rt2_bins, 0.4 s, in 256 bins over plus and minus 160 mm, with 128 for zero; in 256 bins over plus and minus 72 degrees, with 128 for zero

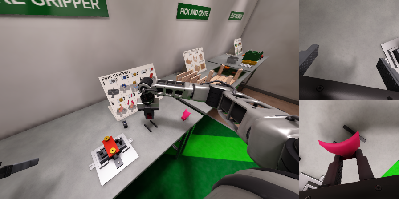R 476 -207 91, -2 -7 -100, -47 -88 7, 25. L 410 296 176, 55 -20 -81, -34 -94 0, 110. Base. Camera 118 -37 524, 71 -34 -61, -43 -90 0

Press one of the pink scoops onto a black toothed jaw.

0 126 147 135 134 128 156 254 128 128 128 128 128 128 0 128 128 128
